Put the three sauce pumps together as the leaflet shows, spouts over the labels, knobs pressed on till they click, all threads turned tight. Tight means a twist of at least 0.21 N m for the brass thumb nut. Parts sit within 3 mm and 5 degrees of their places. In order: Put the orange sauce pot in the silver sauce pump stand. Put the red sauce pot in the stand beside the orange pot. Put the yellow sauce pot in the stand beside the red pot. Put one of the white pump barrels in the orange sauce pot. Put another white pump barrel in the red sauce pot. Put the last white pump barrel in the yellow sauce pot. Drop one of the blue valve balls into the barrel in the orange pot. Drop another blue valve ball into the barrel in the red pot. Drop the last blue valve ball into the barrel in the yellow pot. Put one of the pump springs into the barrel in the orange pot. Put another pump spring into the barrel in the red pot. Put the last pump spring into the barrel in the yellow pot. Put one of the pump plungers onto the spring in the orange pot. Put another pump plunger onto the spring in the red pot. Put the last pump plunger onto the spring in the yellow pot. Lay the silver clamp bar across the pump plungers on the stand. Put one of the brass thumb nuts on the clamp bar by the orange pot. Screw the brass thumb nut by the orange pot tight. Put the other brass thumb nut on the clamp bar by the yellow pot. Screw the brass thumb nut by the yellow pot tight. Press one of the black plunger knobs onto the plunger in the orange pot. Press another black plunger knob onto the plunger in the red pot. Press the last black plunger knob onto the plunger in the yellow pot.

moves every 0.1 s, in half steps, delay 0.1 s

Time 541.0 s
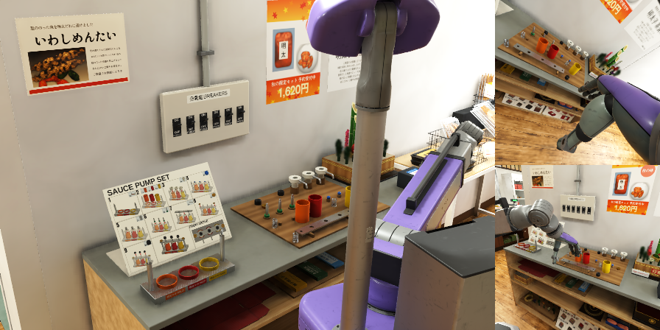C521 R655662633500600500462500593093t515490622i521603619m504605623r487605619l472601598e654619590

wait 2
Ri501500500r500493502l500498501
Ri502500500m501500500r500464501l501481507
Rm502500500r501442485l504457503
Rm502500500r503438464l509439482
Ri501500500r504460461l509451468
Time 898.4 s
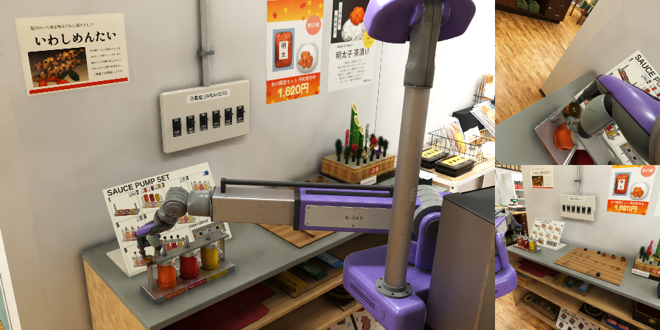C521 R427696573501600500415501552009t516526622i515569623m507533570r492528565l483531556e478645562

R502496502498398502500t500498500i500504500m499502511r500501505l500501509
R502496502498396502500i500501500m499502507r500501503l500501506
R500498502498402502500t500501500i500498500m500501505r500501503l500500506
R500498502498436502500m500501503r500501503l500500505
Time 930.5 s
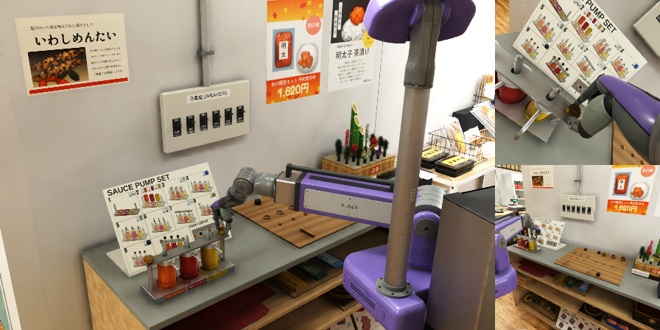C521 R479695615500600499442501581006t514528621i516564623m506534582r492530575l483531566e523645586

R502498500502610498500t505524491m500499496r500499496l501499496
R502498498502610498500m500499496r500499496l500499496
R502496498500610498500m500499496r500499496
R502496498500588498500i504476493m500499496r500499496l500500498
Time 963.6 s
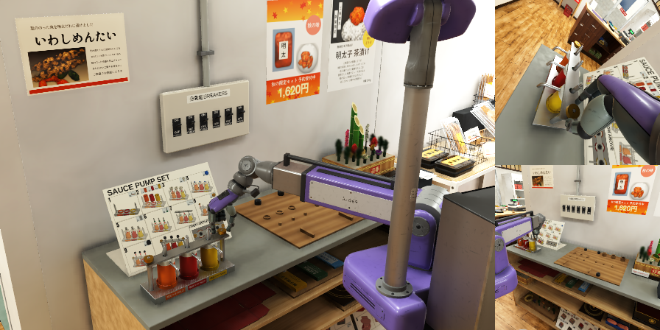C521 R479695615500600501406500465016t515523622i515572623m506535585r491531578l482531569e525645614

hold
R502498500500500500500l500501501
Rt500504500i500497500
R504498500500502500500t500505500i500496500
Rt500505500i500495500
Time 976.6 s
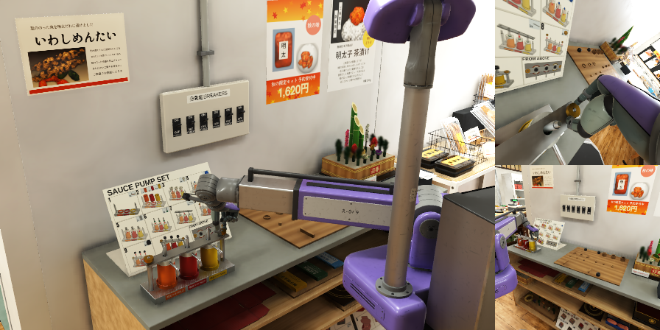C521 R480696614501600500541500591008t516527622i516567623m507533571r492528565l483531556e496646581

R502498502500414502500i500501500
R502498500500402502500t499497499i500503500
R502498500500400502500i500503500
R502498500500398502500i500502500m500500502r500500501l500500501
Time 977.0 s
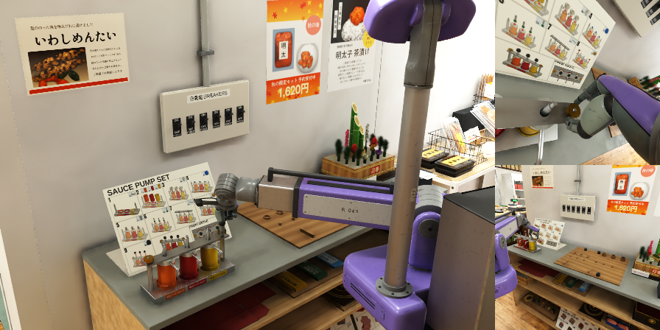C521 R480696615501600499490501599010t516525622i517569623m507533571r492528565l483531556e510646581

R502498502500400504500t499499500i499501500m500501508r500500503l500500506
R502498502500400504500m500502509r499502507l500499508
R502496502500406504500m500502509r499501507l500500506
R502496502500438504500t500500501m499503505l500500506
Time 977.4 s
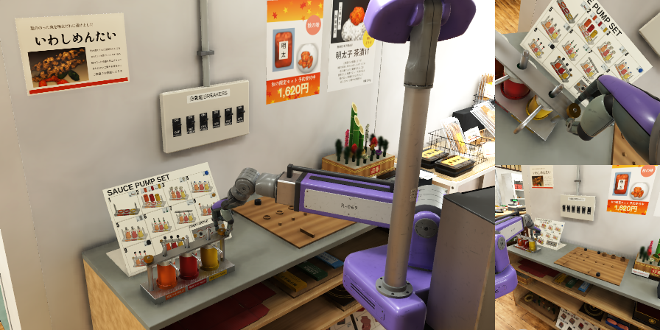C521 R480696615501600500423501564014t515523621i516571623m507534578r492529570l483530562e525646589

R502496500500472502500i499501500m499501503r500501503l500502507
Rm500501503r500501503
R502498500r500501503l500502505
Rm500501503r500501502
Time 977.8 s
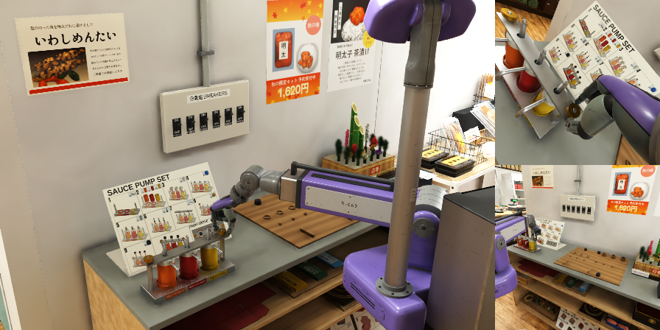C521 R480695615501600500412500548016t515523622i515572623m507536583r491531577l482532569e529645594

Rt500504500i500497500m500501503
R500500500t500505500i500495500
Rt500505500i500495500m500500502l500500501
R500500500t500505500i501494500
Rt500499500i501494500
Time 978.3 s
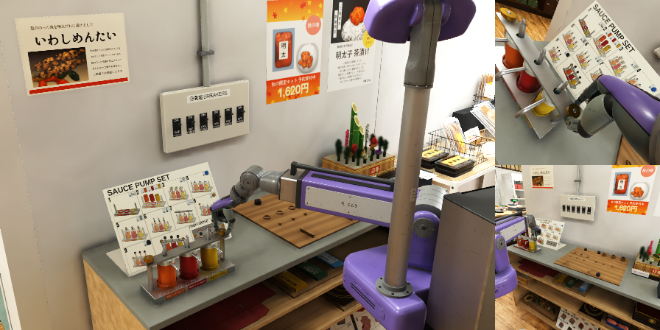C521 R479695615500600500412500548011t515526622i515568623m507537586r492531578l482532570e528646594

Rt500501500i500498500
R502500500500506500500t502517494i502484496m500499498r500499498l501500499
R504498500500516500500t504532486i505470490m500498496r500499496l501499496
R502498500500522500500t506541478i508460482m500498496l502499496
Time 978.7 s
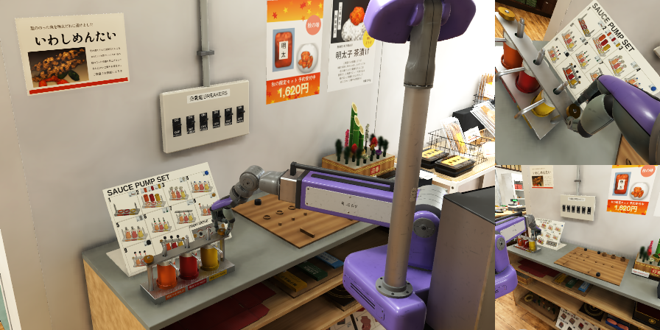C521 R479696615501600500414500550008t515527622i515565623m507536586r492531578l482532570e528646594

R502498500500522502500m500498496r500499496l502499496
R502498500500522502500t506539479m500498496r500499496l502500496
R502498500500520500500m500498496r500499496l501499496
R502498500500518498500m500499496r500499496l501499496
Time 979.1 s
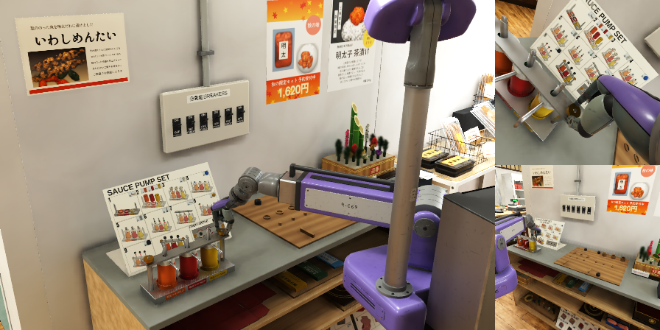C521 R479696615500600500421500561005t515529622i515565623m507534582r492530574l483531565e527646591

R502498500500518500500i508460482m500499496r500499496l501499496
R502498500500520500500m500499496r500499496
R502498500500520500500m500499496r500499496l500500498
R502498500500518500500m500499496r500499496l500501498
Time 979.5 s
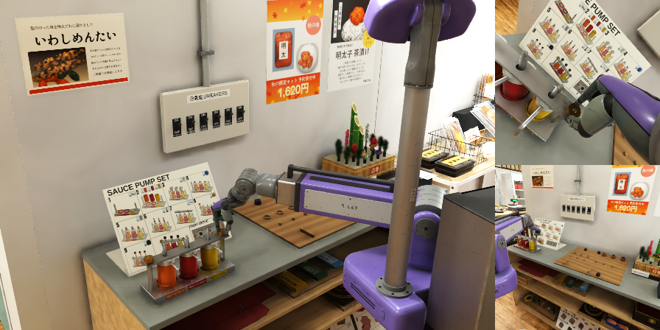C521 R480696615500600500431500572004t515529622i515565623m507532576r492529569l484530559e525646589

R502498500500518500500
R502498500500518500500t506538480m500500497r500500497l500501499
R502498500500518500500
R502498500500520500500
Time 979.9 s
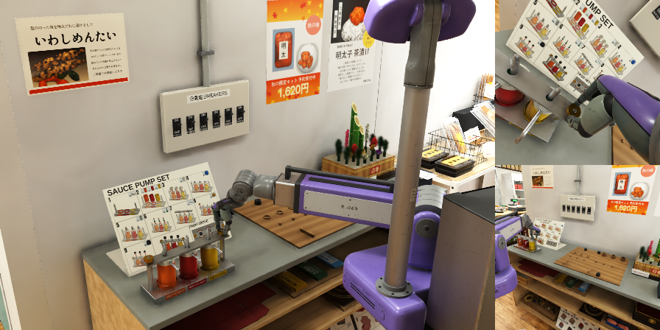C521 R480696615500600500439500579004t515529622i515565623m507532573r492528566l483531557e523646586

R502498500500520500500m500501498r500501498
R502498500500518500500
R502498500500518500500
R502498500500520498500
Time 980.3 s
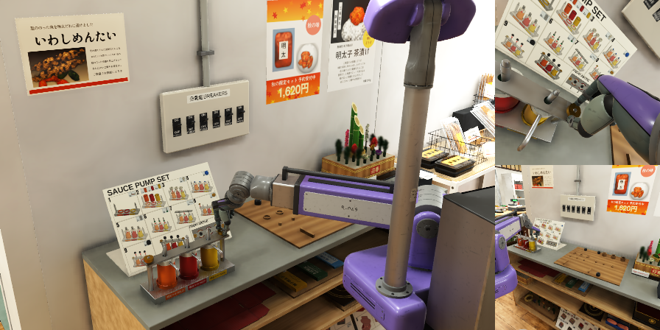C521 R480696615500600500451500587004t515529622i515565623m507533571r492529565l483531557e521646585

R502498500500520498500
R502498500500518500500
R502498500500518500500
R502498500500518500500
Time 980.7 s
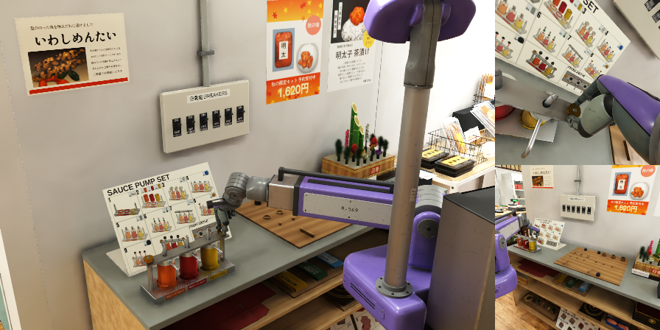C521 R480696615500600500463500593004t515529622i515565623m507533570r492529565l483531557e518646583

R502498500500520500500
R502498500500520500500
R502498500500518500500
R502498500500518500500
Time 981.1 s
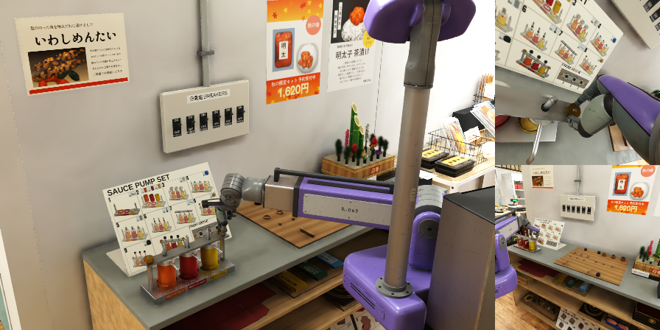C521 R480696615500600500475500597004t515529622i515565623m507533570r492529565l483531557e515646582

R502498500498518500500
R502498500498520500500
R502498500500520500500
R502498500500518500500
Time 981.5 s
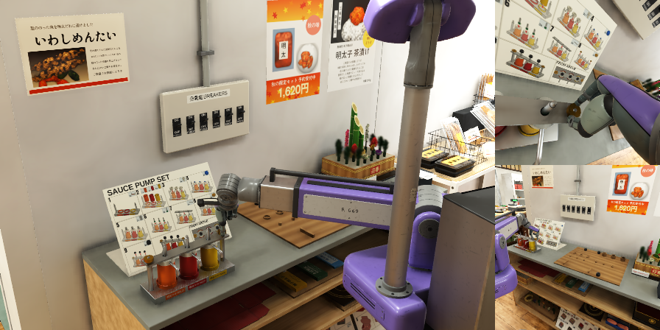C521 R480696615500600499486501599004t515529622i515565623m507533570r492529565l483531557e512646581

R502498500500518500500
R502498500500518500500
R502498500500520500500
R502498500500520500500
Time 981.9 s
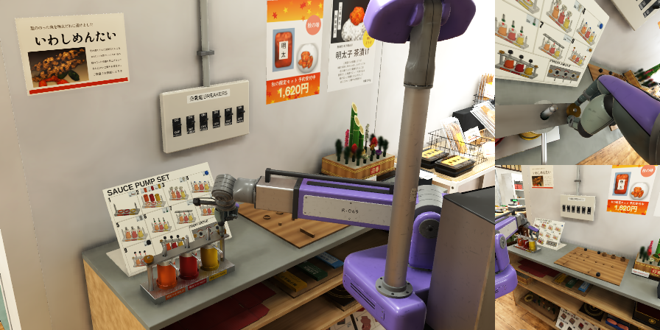C521 R480696615500600500500500600004t515529622i515565623m507533570r492529565l483531557e509646580

R502498500500518500500
R502498500500518498500
R502498500498518498500
R502498500498520500500
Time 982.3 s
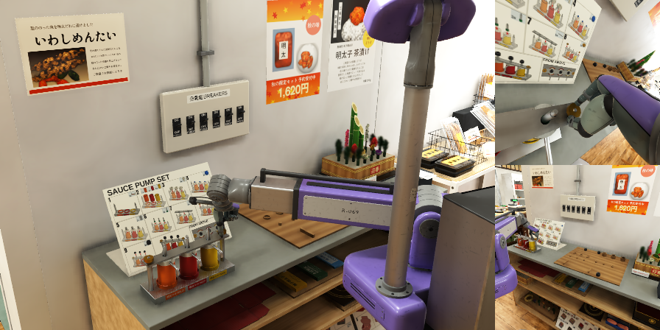C521 R480696614500600500512500599004t515529622i515565623m507533570r492529565l483531557e505646580

R504498500500518500500
R504498500500518500500
R502498500500518500500
R502498500500520500500
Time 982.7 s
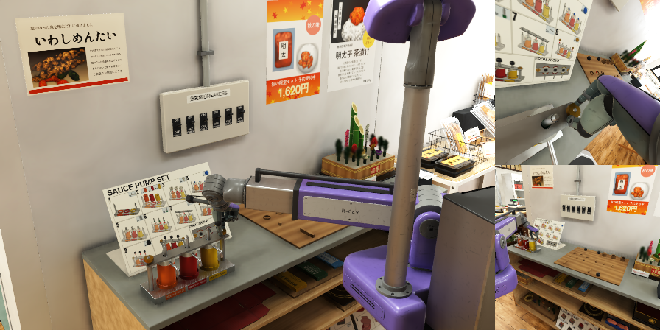C521 R480696614500600500525500597004t515529622i515565623m507533570r492529565l483531557e501646581

R502498500500520500500
R502498500500516500500
hold
hold
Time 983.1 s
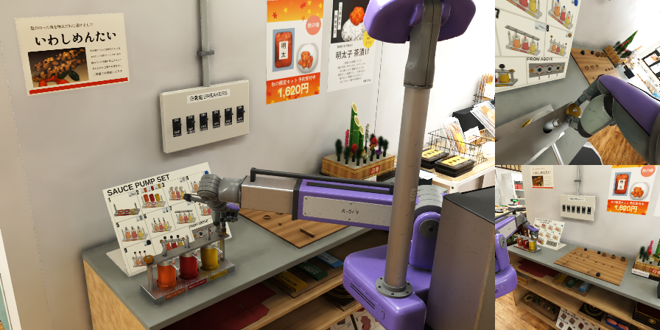C521 R480696614500600500537500593004t515529622i515565623m507533570r492529565l483531557e498646581

hold
R502498500500496500500t503521492i503478494
R502498500500488500500t499500500i500501500r500499500
R502498500500472500500t500499500r500499500
R502498500498454500500r500500499
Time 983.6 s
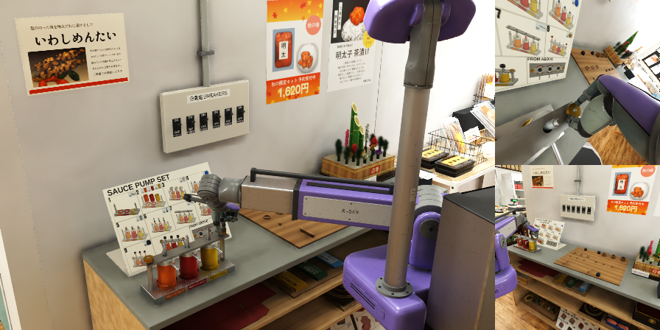C521 R480696614500600500534500594005t515529622i515566623m507533570r492529565l483531557e498646581

R504498500498432502500t500500499i501500500r500501500
R502498502500412502500t499499500i500501500
R502498502500400502500t499496499i500504500m500500501
R502498500500398502500t499493500i500506500m500502505r499501504l499501504
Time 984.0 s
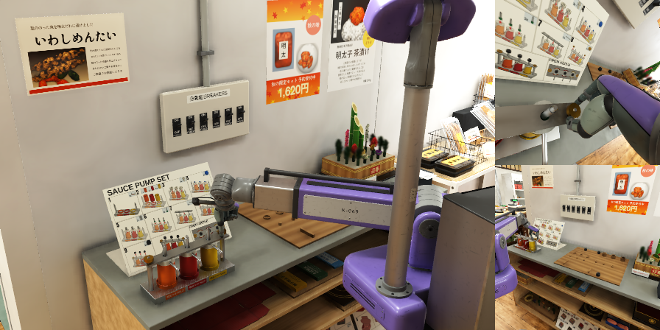C521 R480696615501600499493501600009t516526622i515569623m507533570r493529565l483531557e510646581

R502496500500398502500t500495500m500501510r499501506l500500508
R502496500500398504500t500499500i500502500m500500509l500499508
R502496502500398504500i500499500m499502509l500501508
R502498502500404504500t500502500i500498500m499502507r500501503l500502504
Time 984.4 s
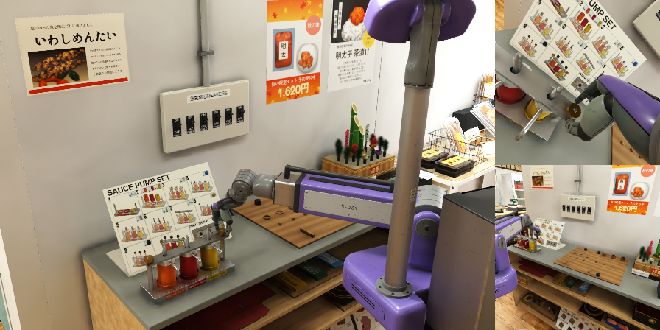C521 R480696614502600500430501572018t515521622i515574623m507534579r492530571l483531563e525646588

R500496502500436504500r500501503l500502504
Rm500501503r500501503
R502498500498494502500m500501502r499501503
Rl500500502
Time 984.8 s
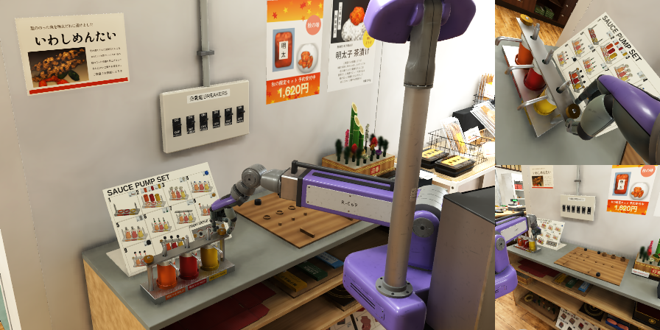C521 R479695615500600500406500534016t515523622i516573623m506536586r492531575l482532568e529646597

Rr500500502
hold
Rt500503500i500498500l501500501
Rt500504500i500496500
R502500500t500504500
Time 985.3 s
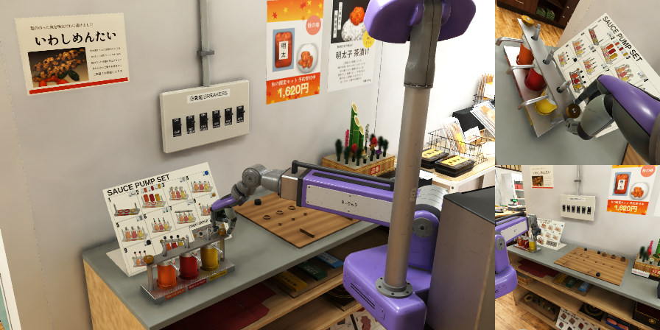C521 R479695615500600500406500534015t515524622i516572623m506536587r492532578l482532570e530646598

Rt500504500i500496500
R502498500500502500500t500504500i500496499
Rt500499500i500495499
Rt499500500i500499500
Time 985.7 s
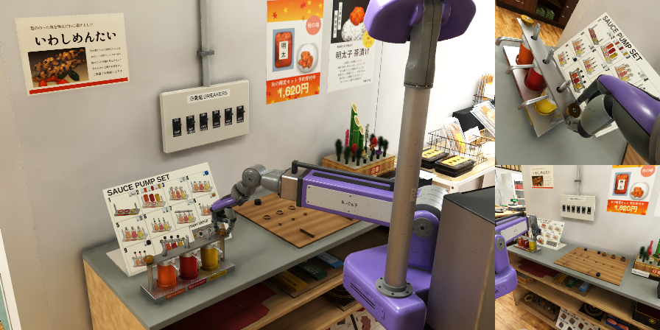C521 R479696615500600500406500534009t515527622i516567623m506536587r492532578l482532570e530646598

Rt501511496i501489498m500499498r500499498l500500499
R502498500500506500500t502523492i503478494m500498496r500499496l501499497
R502498500500516500500t504529488i505470490l501499496
R502498498500528500500m501498496r500499496l502499496
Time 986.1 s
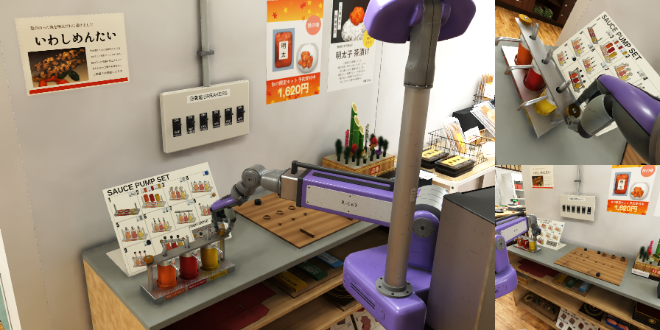C521 R479696615500600499407500537007t515528621i515565622m506535584r492531576l482532568e529646597

R504498498500540500500m501498496r500499496l502500496
R504498500500550500500m500498496r500499496l501500496
R502498500500554500500m500499496r500499496l501499496
R502498498500554498500m500499496r500499496l500499496
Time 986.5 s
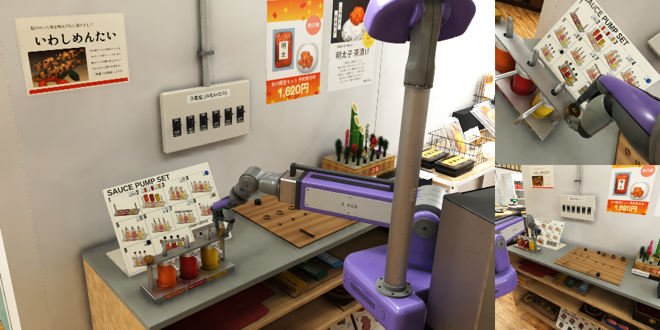C521 R480696615500600499421500561005t515529621i515565623m507533580r492530572l484531563e528646592

R502498498500554498500m500499496r500499496l500500496
R504498500502552500500m500499496r500499496
R504498500502554500500m500499496r500499496
R504498500500554498500m500499496r500500496l500501498
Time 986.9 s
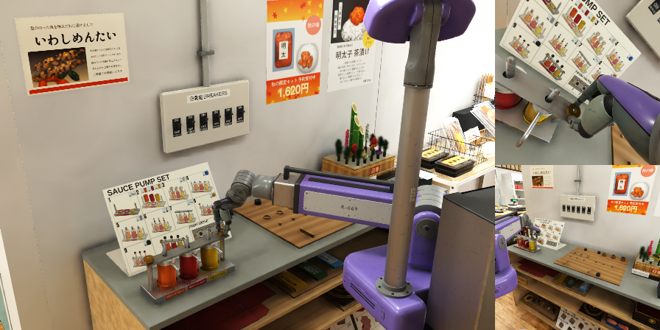C521 R480696615500600499444500583004t513529621i515565623m507532576r492529568l483531559e522646586

R504498498500554498500
R504498498500554500500m500500497r500500497
R504498498500554500500
R502498500500488500500
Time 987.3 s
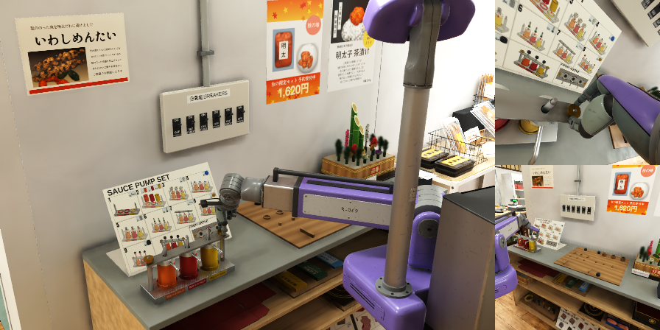C521 R479696615499600500482500598004t511529621i515565623m507532572r492528565l483531556e514646581

Rt510527489m500501499r500501498
hold
hold
hold
